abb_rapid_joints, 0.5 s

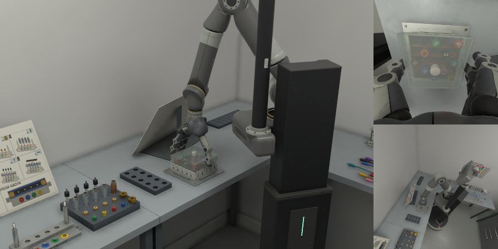R joints -66 27 -7 139 8 17 13, 238 302 76, 1 1 -100, 86 50 1, 135, tips 0 -82 176, 30 95 176, 0 76 178, -30 94 176. Torso joints 858. Camera -1583 871 976, 89 -26 -37, -28 -96 1
MoveAbsJ [-66.2,26.6,-7.1,138.7,8.5,16.7,13.2], vmax, fine, tool0;
g_MoveTo 135.0;
Set_thumb [0.0,-81.9,176.0];
Set_index [30.3,95.1,176.4];
Set_middle [0.0,76.4,178.4];
Set_ring [-30.3,94.0,175.9];
Set_torso [857.8];

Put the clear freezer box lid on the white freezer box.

MoveAbsJ [-65.1,28.7,-5.9,138.5,9.7,14.3,13.1], vmax, fine, tool0;
g_MoveTo 120.1;
Set_thumb [0.0,-70.8,178.4];
Set_index [30.3,95.7,175.8];
Set_middle [0.0,59.6,180.8];
Set_ring [-30.3,94.1,175.8];
